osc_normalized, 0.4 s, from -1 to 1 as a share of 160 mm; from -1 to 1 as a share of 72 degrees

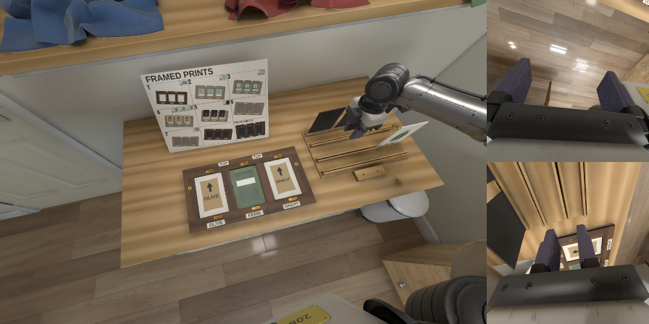R 413 -471 1008, -15 2 -99, -98 11 15, 26. L 220 380 1282, 0 0 -100, 0 -100 0, 94. Base. Head -20 66. Camera 216 -20 1522, 38 -14 -91, -34 -94 0

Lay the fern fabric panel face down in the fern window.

[-0.101, -0.652, -0.005, -0.013, -0.078, 0.001, 0.44, 0.000, 0.000, 0.000, 0.000, 0.000, 0.000, -1.00, 0.000, 0.000, 0.000, 0.000, 0.000]
